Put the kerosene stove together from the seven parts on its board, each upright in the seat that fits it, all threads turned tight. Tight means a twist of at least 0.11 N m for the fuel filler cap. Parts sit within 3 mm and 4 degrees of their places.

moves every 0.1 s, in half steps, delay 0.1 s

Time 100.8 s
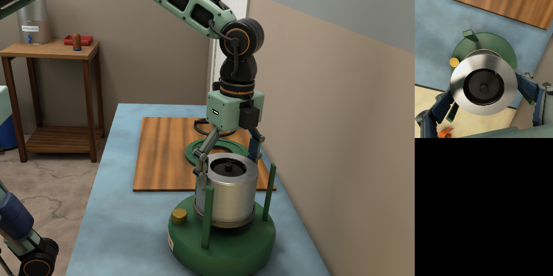C526 R519596412500600500580500560123e441496438

hold
R500504500500500500514
hold
hold
hold
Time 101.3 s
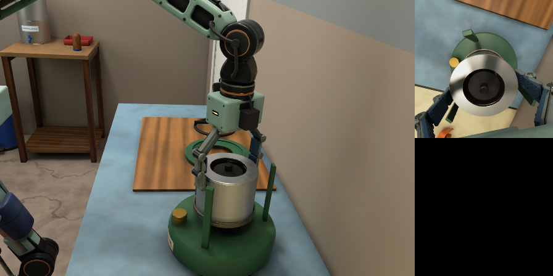C526 R519597412500600500580500560135e441497438

hold
hold
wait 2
R500486500
R500470502
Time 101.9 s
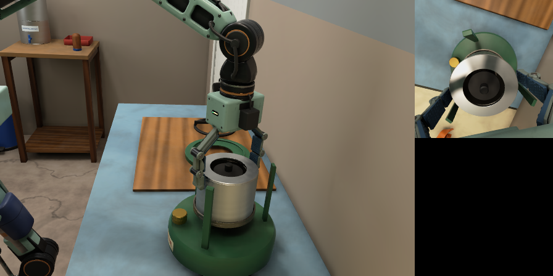C526 R519596412500600500580500560137e441496438

R500444508500498500500
R497428520500496500500
R495442554500490500500
R492472590500482500500
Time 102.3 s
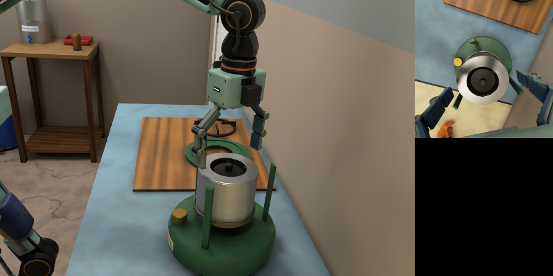C526 R518583417501600500578499563137e437490440

R491496608500478502500
R491504610500478502500
R491508608500480502500
R491508612500480500500e487498552
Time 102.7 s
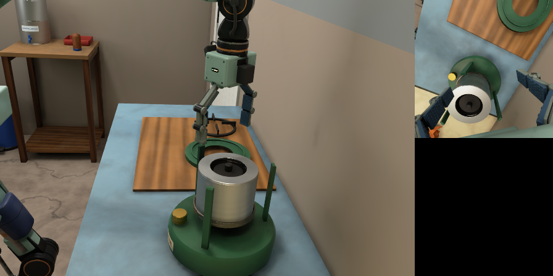C526 R516583441500600500567500575137e433488450

R491506610500478500500e487500552
R489508610500478500500
R489510610500478500500
R489512610502480500500
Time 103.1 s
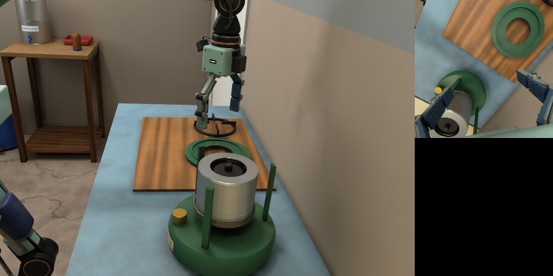C526 R513585465500600499553500585137e431488461

R491524602502480500500
R492540590500482500500
R494560570500486500500
R497574550502492500500
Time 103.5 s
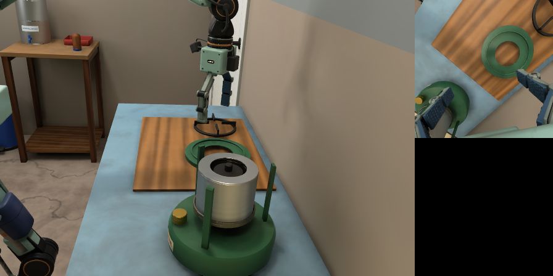C526 R512594485500600499542501591137e431494469

R497580526502496500500
R498580512
R498580504
R500576500
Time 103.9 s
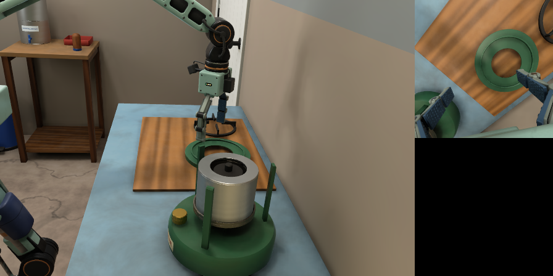C526 R511611488500600500540500592137e435502472

R500558500
R500538500
R500518500
hold
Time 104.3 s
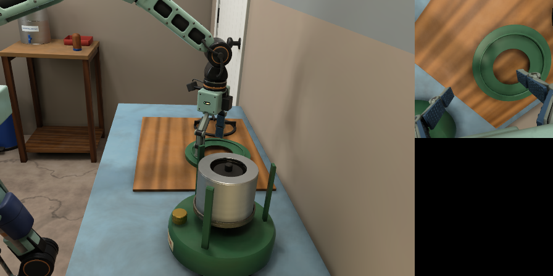C526 R511620488500600500540500592137e438507472

R500498500500498500500
hold
R500500500
R500502500500500500460
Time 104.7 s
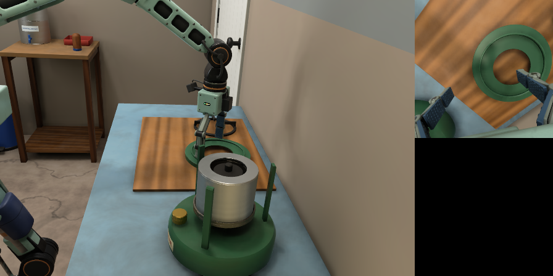C526 R511620488500600500539500592137e438507472

R500508500500500500460
R500518500500500500460
R500532498500500500460
R500542498500500500460
